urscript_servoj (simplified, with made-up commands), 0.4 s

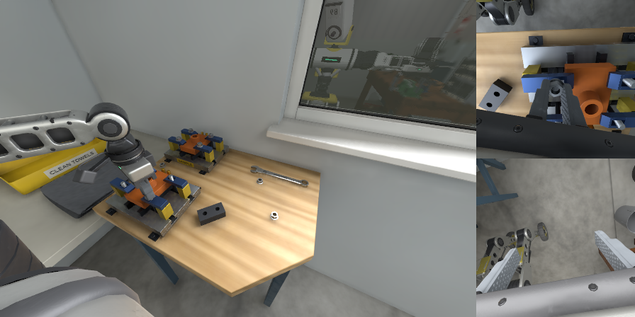R joints 118 100 -94 124 -80 112 -150, 269 -419 206, 0 0 -100, -7 -100 0, 110. L joints 80 101 -81 132 91 -88 -163, 270 385 112, 0 0 -100, 25 97 0, 18. Torso joints 427. Base. Camera 118 37 453, 71 34 -61, 43 -90 0
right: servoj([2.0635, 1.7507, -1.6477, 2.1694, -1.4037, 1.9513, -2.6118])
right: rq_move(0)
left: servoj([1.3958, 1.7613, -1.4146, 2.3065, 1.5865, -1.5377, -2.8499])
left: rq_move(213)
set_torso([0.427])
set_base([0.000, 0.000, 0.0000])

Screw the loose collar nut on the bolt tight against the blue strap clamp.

right: servoj([2.0849, 1.7543, -1.6726, 2.1715, -1.4097, 1.9505, -2.6133])
left: servoj([1.4881, 1.7592, -1.4998, 2.3062, 1.5774, -1.5539, -2.9536])
left: rq_move(255)
set_torso([0.429])
set_base([0.000, 0.000, -0.0001])
